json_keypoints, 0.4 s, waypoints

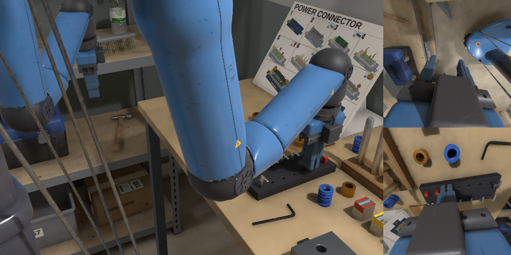R 474 -216 53, 2 5 -100, -95 31 0, 4. L 324 383 105, 9 6 -99, -56 -82 -10, 54. Base. Camera -201 -511 545, 62 60 -50, 69 -72 -2
{"right": {"points": [471.9, -221.3, 173.3, 485.6, -219.4, 53.5, 463.1, -212.0, 53.4]}, "left": {"points": [312.8, 375.4, 224.6, 302.9, 352.5, 101.6, 344.2, 413.0, 109.1]}, "base": [0.0, 0.0, 0.000]}

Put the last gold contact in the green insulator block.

{"right": {"points": [461.5, -216.8, 227.0, 483.5, -218.1, 108.3, 458.9, -210.9, 106.4]}, "left": {"points": [312.9, 375.5, 224.6, 303.0, 352.6, 101.6, 344.3, 413.1, 109.0]}, "base": [-0.1, 0.0, 0.000]}
